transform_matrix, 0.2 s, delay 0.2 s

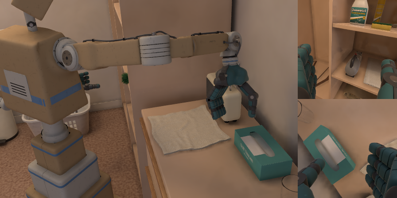R 274 -783 986, -29 -24 -93, -11 97 -21, 102, tips 0 -68 181, 43 59 184, 14 59 184, -14 59 184, -43 59 184. L 552 295 749, 91 -41 -7, -40 -91 12, 156, tips 0 97 180, 43 -93 183, 14 -93 183, -14 -93 183, -43 -93 183. Camera -772 -1176 1665, 70 53 -48, 57 -82 -8
right matrix: -0.952 -0.109 -0.286 0.274 -0.040 0.971 -0.236 -0.783 0.303 -0.213 -0.929 0.986; gripper: 0.102; thumb: 0.000 -0.068 0.181; index: 0.043 0.059 0.184; middle: 0.014 0.059 0.184; ring: -0.014 0.059 0.184; little: -0.043 0.059 0.184
left matrix: 0.118 -0.403 0.908 0.552 0.084 -0.907 -0.413 0.295 0.989 0.125 -0.074 0.749; gripper: 0.156; thumb: 0.000 0.097 0.180; index: 0.043 -0.093 0.183; middle: 0.014 -0.093 0.183; ring: -0.014 -0.093 0.183; little: -0.043 -0.093 0.183

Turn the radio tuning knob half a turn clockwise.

right matrix: -0.936 -0.195 -0.292 0.293 -0.063 0.911 -0.408 -0.731 0.346 -0.363 -0.865 0.973; gripper: 0.068; thumb: 0.000 -0.051 0.181; index: 0.043 0.040 0.184; middle: 0.014 0.040 0.184; ring: -0.014 0.040 0.184; little: -0.043 0.040 0.184
left matrix: 0.117 -0.404 0.907 0.552 0.085 -0.906 -0.414 0.295 0.990 0.125 -0.072 0.750
